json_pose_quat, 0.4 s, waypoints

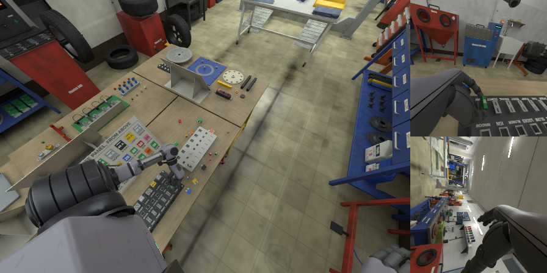R 509 -376 1269, 72 -62 -30, 67 53 52, 96, tips 15 -12 123, 26 105 124, 5 106 125, -16 106 122, -40 102 103. L 140 283 904, -67 -24 -70, -43 90 10, 12, tips 13 -28 124, 22 -65 125, 5 -45 63, -12 -43 55, -28 -41 51. Base. Camera 201 51 1763, 31 38 -87, 78 -63 0
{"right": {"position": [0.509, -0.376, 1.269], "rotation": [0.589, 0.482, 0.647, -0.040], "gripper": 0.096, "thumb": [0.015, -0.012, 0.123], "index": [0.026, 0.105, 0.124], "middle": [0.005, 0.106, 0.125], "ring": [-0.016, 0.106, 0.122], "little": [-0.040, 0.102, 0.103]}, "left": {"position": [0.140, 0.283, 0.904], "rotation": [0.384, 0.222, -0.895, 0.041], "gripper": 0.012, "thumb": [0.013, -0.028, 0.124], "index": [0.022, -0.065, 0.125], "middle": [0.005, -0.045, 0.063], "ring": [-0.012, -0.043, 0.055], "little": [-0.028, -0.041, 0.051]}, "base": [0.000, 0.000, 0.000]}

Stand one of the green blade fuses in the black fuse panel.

{"left": {"position": [0.139, 0.282, 0.899], "rotation": [0.384, 0.222, -0.895, 0.040], "gripper": 0.000, "thumb": [0.018, -0.057, 0.113], "index": [0.020, -0.037, 0.113], "middle": [0.005, -0.046, 0.063]}}
